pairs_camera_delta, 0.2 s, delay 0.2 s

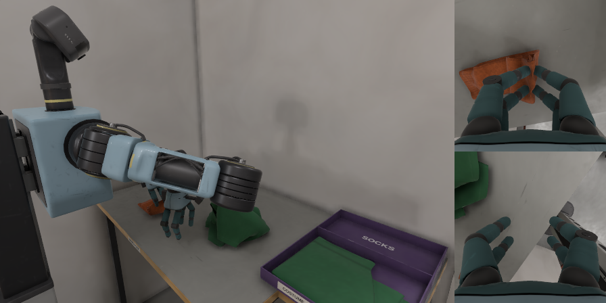R -152 244 836, 2 96 28, -36 27 -89, 59, tips 19 -38 131, 19 37 131, -19 37 131, -19 -37 131. L -292 217 1134, 20 91 35, 48 22 -85, 2, tips 18 11 129, 19 -7 128, -19 -8 129, -19 10 129. Base. Camera 574, -3 -96 -27

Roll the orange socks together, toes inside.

R: position x=+0 y=+0 z=+0 rotation rx=+0.0 ry=+0.0 rz=-0.1 grip=+1 thumb thumb_x=+0 thumb_y=+0 thumb_z=+0 index index_x=+0 index_y=+0 index_z=+0 middle middle_x=+0 middle_y=+0 middle_z=+0 ring ring_x=+0 ring_y=+0 ring_z=+0 | L: position x=-15 y=-11 z=+14 rotation rx=-10.1 ry=-5.2 rz=-10.9 grip=-2 thumb thumb_x=+0 thumb_y=-11 thumb_z=-5 index index_x=+0 index_y=+16 index_z=-8 middle middle_x=+0 middle_y=+17 middle_z=-9 ring ring_x=+0 ring_y=-19 ring_z=-9
